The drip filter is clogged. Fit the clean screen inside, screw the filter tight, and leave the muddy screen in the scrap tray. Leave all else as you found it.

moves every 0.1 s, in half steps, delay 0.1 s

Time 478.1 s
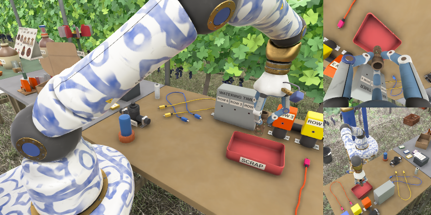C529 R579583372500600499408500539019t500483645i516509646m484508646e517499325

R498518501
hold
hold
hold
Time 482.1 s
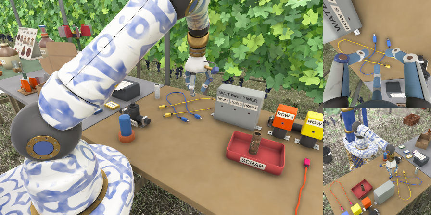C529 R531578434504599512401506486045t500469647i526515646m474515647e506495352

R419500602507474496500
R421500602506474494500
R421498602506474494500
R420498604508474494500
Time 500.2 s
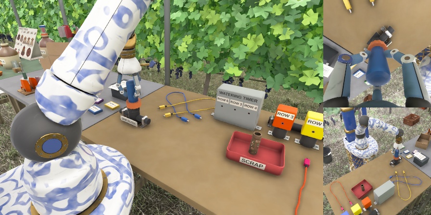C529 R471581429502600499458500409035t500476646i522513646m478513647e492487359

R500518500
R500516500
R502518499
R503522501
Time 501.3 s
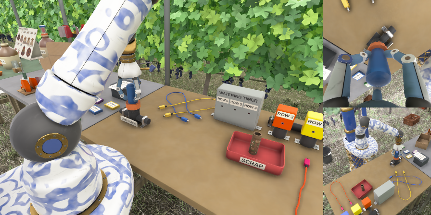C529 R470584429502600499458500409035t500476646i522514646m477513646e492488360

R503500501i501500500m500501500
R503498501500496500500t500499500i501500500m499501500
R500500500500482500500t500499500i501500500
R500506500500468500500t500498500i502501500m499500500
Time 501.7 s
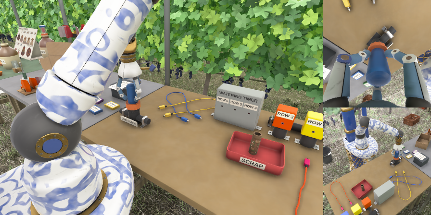C529 R470584429501600499464500407040t500474646i524515646m475515647e493489359

R500512500501462502500t500490500i508504500m493504500e522518502
R500518500501462502500t500484500i513507500m487508499e524522503
R501522497501462502500t500485501m487507500
R499524498499464503500m493504500
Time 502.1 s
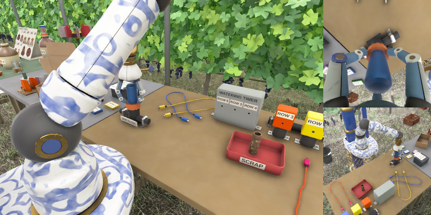C529 R470588429500600500491500400065t500460646i535521646m465521646e498493360

R499518498500478500500i503501500
R500512500500492500500
hold
hold
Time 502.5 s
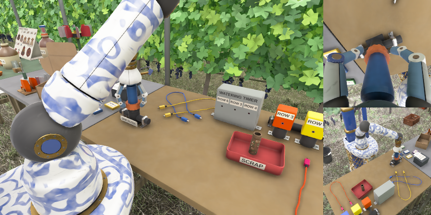C529 R470591429500600500502500400071t500457647i537522646m462522646e499495361

hold
R500502500500502500500t500503500i498499500m502499500
R500502500500506500500t500509500i493496500m507496500
R498502501500506500500t500512500i490494500m510494500
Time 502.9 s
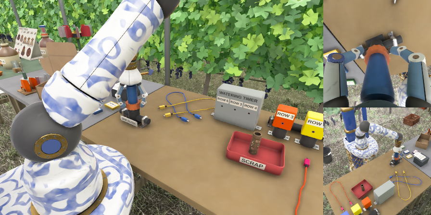C529 R470591429500600500499500400062t500462647i534520647m466520647e499495361

R498500501500506500500t500513500i490494500m510494500
R500500500500514500500t500505500i499499500m501499500
R502500499500528500500t500506497i491495497m508495497
R501502497500552500500t500512495i483490494m516489494
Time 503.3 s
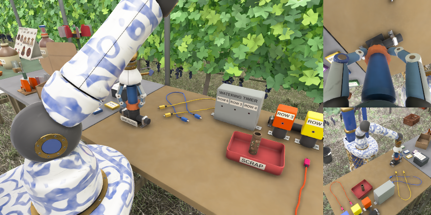C529 R470591429500600500488500401057t500465647i532519647m467520647e498494361

R499502498500576500500t500517493i478488491m522486491
R500500500500596500500m521488492
R500500500500606500500
R500500500500610500500
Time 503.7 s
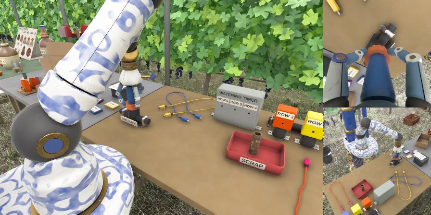C529 R470591429500600500422500437055t500466646i532518646m469518646e491489362

R498498501500610500500t500516495
R498500501500610500500
R498500501499610498500e468484504
R498500501499610498500
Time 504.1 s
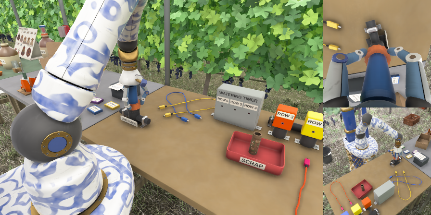C529 R470591429500600500400500503055t500466646i532517646m469518646e484485362

R498500501500612500500
R498500501500610500500i478490492
R498500501500610500500
R499500503500610500500
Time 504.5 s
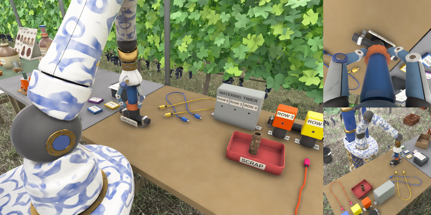C529 R470591429500600500435500576055t500465646i532517646m469518646e476482363

R499500503500610500500
R501500502499612498500
R501500502499610498500
R501500502502610499500
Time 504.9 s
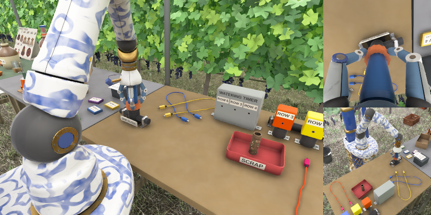C529 R470591429500600499512501599055t500465646i532517646m469518646e470480364

R501500502502610499500i478491493
R501500502500612500500
R501500502500612500500
R503500501499612498500e482498505
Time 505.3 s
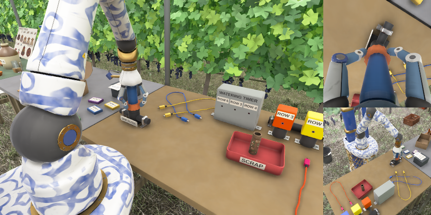C529 R470591429500600500587500549055t500465646i531517646m468518646e464479365

R503500501499610498500
R503500501500610500500
R502500499500610500500
R502500499500610500500
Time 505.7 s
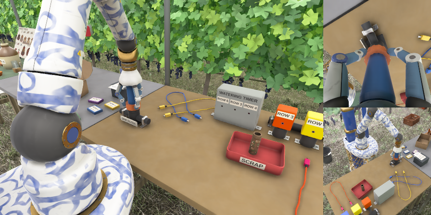C529 R470592429500600500596501470055t500465646i531517646m468518646e459479366

R502500499499610498500
R502500499499612498500
R502500499500610500500
R501500497500610500500
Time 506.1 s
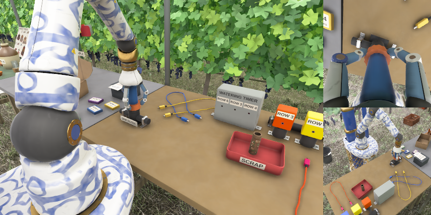C529 R470592430500600500552501414055t500465646i531518646m468518646e454479367

R501500497499602498500
R501500497499566498500
hold
hold
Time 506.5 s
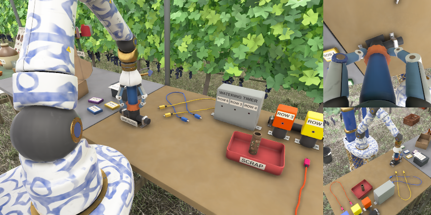C529 R470592429500600500504500400055t500465646i531518646m468517646e450479368

hold
Rt500509498i489495497m511495497
R499498498498496501500t500499500i499500500m501500500
R499496498498492501500i501500500m499500500
R499498498500482500500t500499500i501501500m499501500
R500498500500454500500t500499500i502501500m499501500
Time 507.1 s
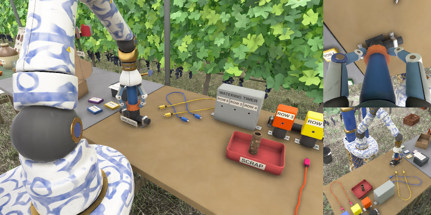C529 R470591429500600500508500400059t500463647i532518647m466518646e451479368

R500500500500424500500t500498500i502501500m498502500
R500500500501402502500t500495500i504502500m496503500
R500498500501390502500m497503500
R500498500500388500500m499502500
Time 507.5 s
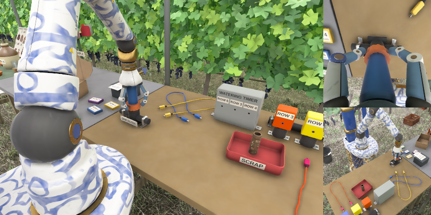C529 R470591429500600500563500422066t500459647i535520647m464520646e455478367

R500500500500390500500i501501500
R500500500500388500500
R502500499500386500500
R500498500501386502500e533502494
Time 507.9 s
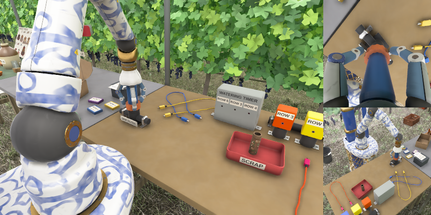C529 R470591429500600500600500494069t500458647i536521646m463521646e460478366

R500500500499388503500
R502500499498388501500
R500500500500388500500
R500500500500388500500
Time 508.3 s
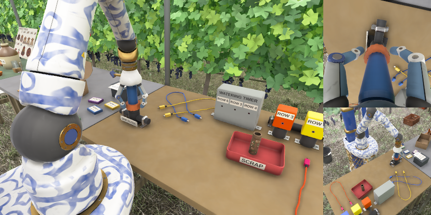C529 R470591429500600500563500577069t500457647i536521646m463521646e466479365

R500500500500388500500
R500500500500388500500
R500498500500388500500
R500498500498388501500
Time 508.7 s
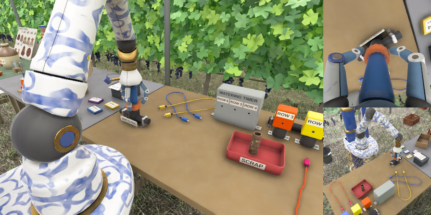C529 R470591429500600500495500600069t500457647i536521646m463521646e471480364

R500500500498388501500e538512495
R500500500500390500500
R500500500501388502500
R500500500501388502500
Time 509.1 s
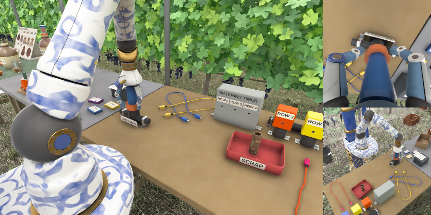C529 R470591429500600500423500564069t500457647i536521646m463521646e479483363

R500500500500388500500
R500500500500388500500
R500500500500388500500
R500500500500388500500
